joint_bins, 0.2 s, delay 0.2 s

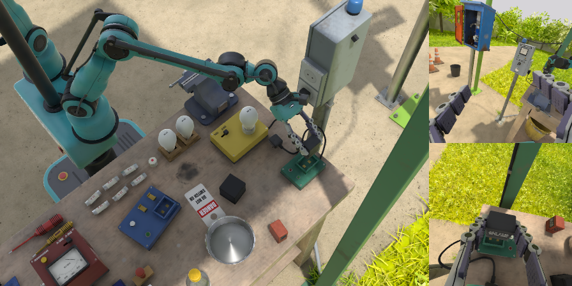R joints 47 35 113 -39 56 -124, 444 -813 159, 0 -77 -64, -100 0 0, 49. L joints 22 -4 114 83 79 117, 516 104 349, 55 -83 -12, -72 -54 43, 116. Torso joints 94. Camera -165 -1183 1389, 28 40 -87, 75 -66 -6

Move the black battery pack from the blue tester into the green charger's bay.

128 133 137 128 128 128 75 128 128 128 128 128 128 255 128
